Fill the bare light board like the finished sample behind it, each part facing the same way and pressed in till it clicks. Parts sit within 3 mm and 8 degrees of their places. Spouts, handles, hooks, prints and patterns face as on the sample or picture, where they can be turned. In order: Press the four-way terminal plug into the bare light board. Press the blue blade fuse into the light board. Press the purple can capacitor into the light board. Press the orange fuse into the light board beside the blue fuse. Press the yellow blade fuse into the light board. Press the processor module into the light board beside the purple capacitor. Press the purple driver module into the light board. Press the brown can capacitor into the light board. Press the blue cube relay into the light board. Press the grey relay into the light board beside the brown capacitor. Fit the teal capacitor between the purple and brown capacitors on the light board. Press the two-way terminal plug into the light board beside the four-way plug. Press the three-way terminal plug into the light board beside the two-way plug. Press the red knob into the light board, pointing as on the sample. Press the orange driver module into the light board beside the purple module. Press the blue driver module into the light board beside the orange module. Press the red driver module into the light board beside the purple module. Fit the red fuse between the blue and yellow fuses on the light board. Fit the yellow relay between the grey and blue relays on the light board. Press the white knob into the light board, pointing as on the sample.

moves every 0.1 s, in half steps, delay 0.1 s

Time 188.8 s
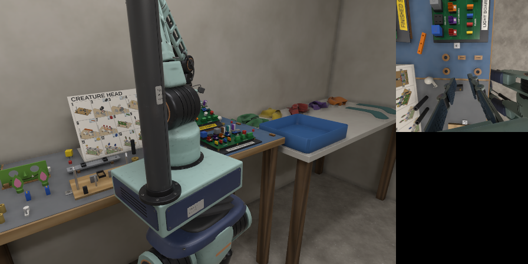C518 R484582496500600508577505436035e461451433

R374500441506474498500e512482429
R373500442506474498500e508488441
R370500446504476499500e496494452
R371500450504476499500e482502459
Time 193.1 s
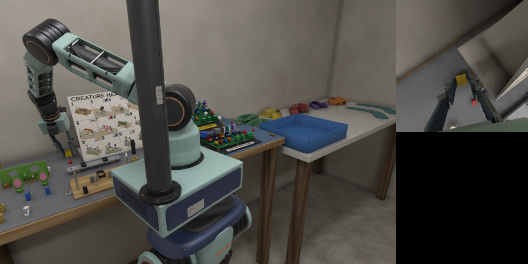C518 R351603497498595533596493525031e405492419

hold
hold
hold
R500496500
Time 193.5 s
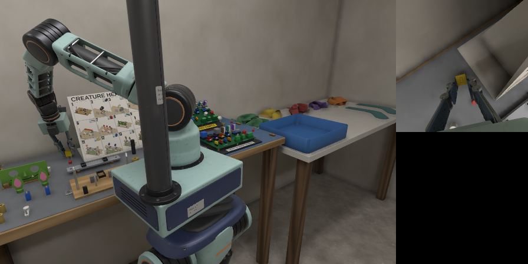C518 R351603497498595533596493525025e405492419

R499484498
R499464491
R507434468498506501500
R522416441498512501500
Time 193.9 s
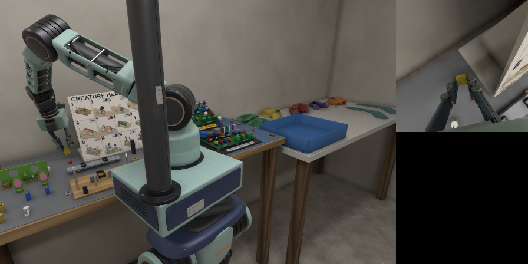C518 R351597495498595533597493525025e406490418

R545426413498516501500e540432421
R565452397497520499500
R585478398497524499500
R603494407497526499500
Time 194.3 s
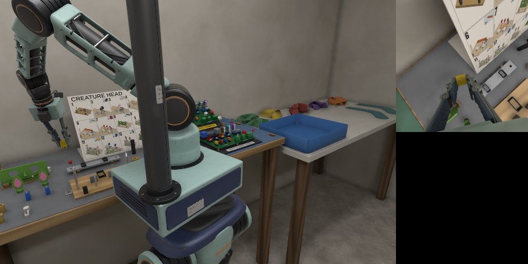C518 R362583476500595531599496513025e415476403

R615502428497526499500
R628502446496526501500
R638502471497524499500
R642502494497524499500
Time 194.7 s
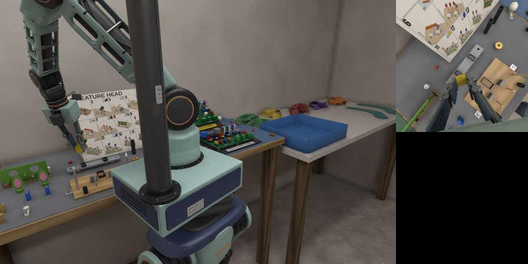C518 R388583462504596529600497494025e430463391

R635502516497526499500
R636502532499526498500e541474518
R629500547499524498500e530482526
R625500555499524498500e523484537
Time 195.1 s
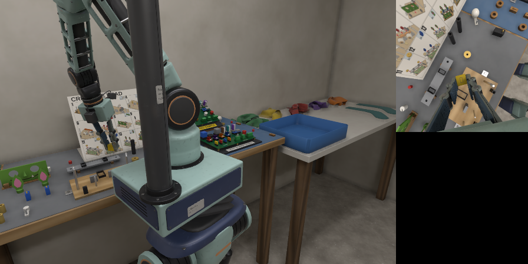C518 R417583466509596527597498476025e442455394

R623500566501526497500e516488547
R620500572502526499500e509492555
R617500577502524499500e503498561
R612500581503524498500
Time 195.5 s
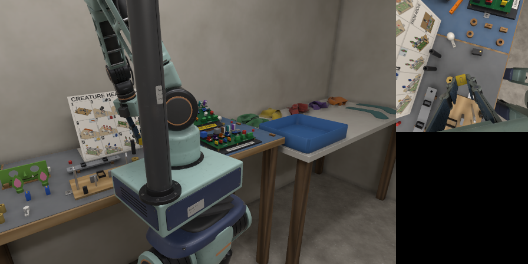C518 R443583481513596524591498459025e447452404

R611500586503524498500
R610498589503524498500
R608498593503524498500
R605500593503524498500
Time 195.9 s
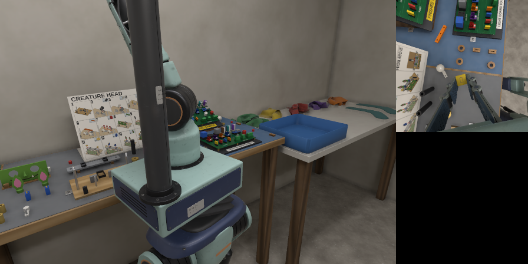C518 R467583499518596522582498443025e448452421

R604500594504524499500
R603498597504524499500
R599498597504522499500
R595500595503522498500
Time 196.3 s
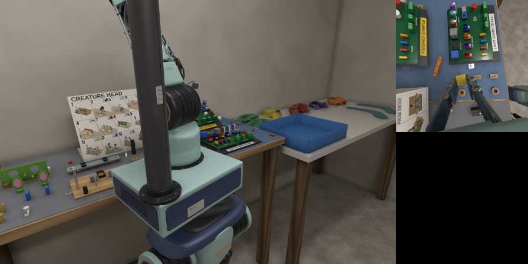C518 R489583520522596520570498429025e449458441

R590506591503522498500
R577516580506518498500
R553532556506512498500
R526542531504506499500
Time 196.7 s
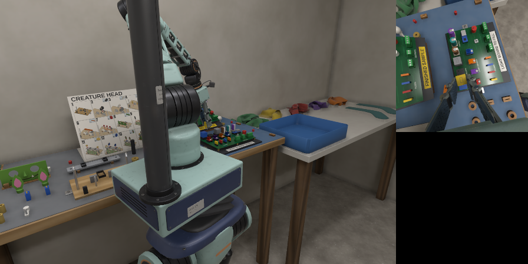C518 R507586538526595518559499419025e454468461

R509536513
R499522503
R499510498500500500500
R499504498
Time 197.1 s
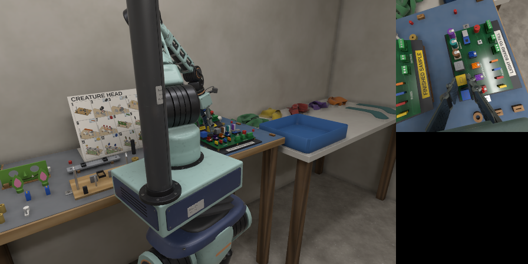C518 R509593541526595519558500418025e455473467

hold
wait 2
R500502500498500501500
R500506500497502499500
R500510500497502499500
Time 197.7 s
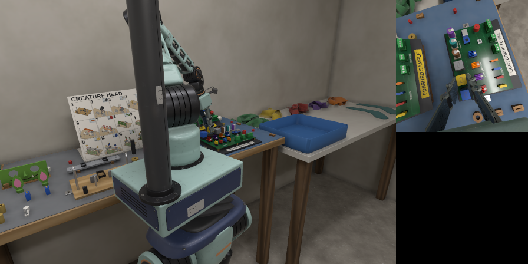C518 R509593541526595518557500418025e456474468

R498514501
R500518500
R499522498
R500526500
